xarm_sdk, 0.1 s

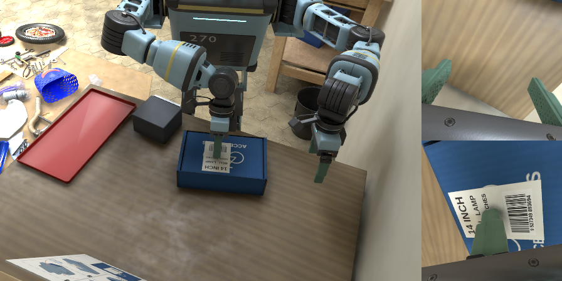R 582 7 88, 35 -2 -94, -94 6 -35, 0. L 657 260 154, 12 0 -99, -99 6 -12, 100. Base. Camera 1291 -36 906, -68 2 -73, -2 100 5
right.set_servo_cartesian([581.9, 7.3, 88.2, -159.7, 0.0, -93.7])
right.set_gripper_position(0)
left.set_servo_cartesian([657.3, 260.3, 154.2, -173.0, 0.2, -93.4])
left.set_gripper_position(775)
base.move(0.0, 0.0, 0.0)

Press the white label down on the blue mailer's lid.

right.set_servo_cartesian([583.3, 7.2, 91.2, -159.8, -0.1, -93.7])
left.set_servo_cartesian([657.8, 260.2, 153.8, -173.0, 0.2, -93.4])
